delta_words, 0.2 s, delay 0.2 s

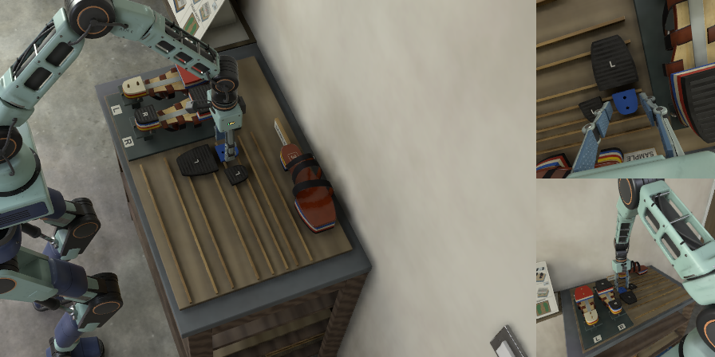R -42 1551 1088, 0 100 0, -37 0 93, 61. Base. Camera 1612, 4 84 54, 100 -5 0

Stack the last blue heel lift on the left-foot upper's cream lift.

R down 17
